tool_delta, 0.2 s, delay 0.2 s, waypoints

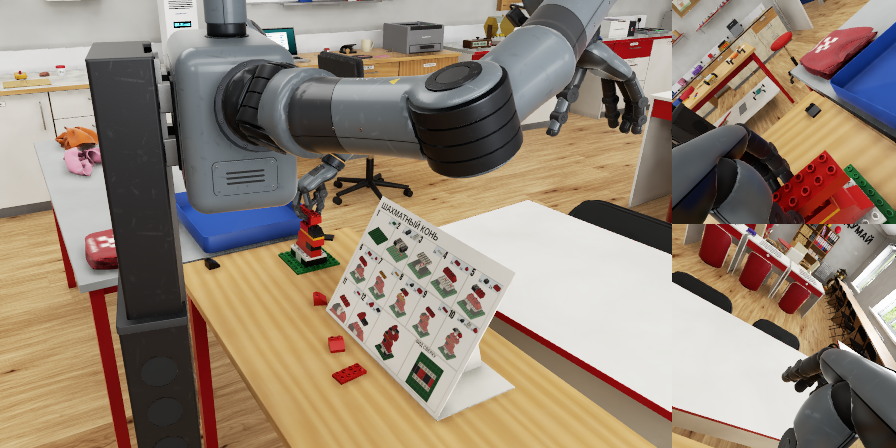R 383 227 888, 1 100 0, 95 -1 30, 96, tips 17 -13 122, 29 106 123, 6 107 125, -18 107 121. L -66 610 1454, 1 100 -2, 89 0 45, 25, tips 16 -24 123, 25 -66 125, 6 -66 125, -14 -42 56. Base. Camera 760, 0 40 91, 100 0 0

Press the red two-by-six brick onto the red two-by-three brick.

R500500500501500500500 L501500507500500501485t504469489i499516495m500516494r500500500 B500500500
